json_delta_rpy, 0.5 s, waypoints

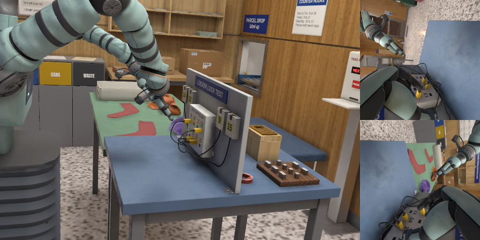R 511 -69 1049, 54 1 -84, -3 100 0, 28, tips 13 11 104, 13 67 105, 6 36 62. L 509 169 1049, 53 -1 -85, 0 100 -1, 28, tips 13 -11 104, 13 -67 105, 5 -37 63. Base. Camera 208 -1124 1338, 30 92 -27, 95 -29 8

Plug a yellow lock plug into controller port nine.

{"right": {"position": {"x": -1.5, "y": -2.8, "z": -1.4}, "rotation": {"roll": -0.2, "pitch": 0.3, "yaw": 0.0}, "thumb": {"thumb_x": 0.4, "thumb_y": -0.5, "thumb_z": 0.0}, "index": {"index_x": 0.0, "index_y": 0.1, "index_z": 0.0}, "middle": {"middle_x": 0.0, "middle_y": -0.1, "middle_z": -0.2}}, "left": {"position": {"x": 0.6, "y": 0.2, "z": -0.3}, "grip": 0.35, "thumb": {"thumb_x": 0.1, "thumb_y": -0.1, "thumb_z": 0.0}, "index": {"index_x": -0.1, "index_y": -0.1, "index_z": 0.0}, "middle": {"middle_x": -0.3, "middle_y": -0.4, "middle_z": -0.6}}, "base": {"forward": 0.2, "left": 0.0, "turn_left": 0.0}}
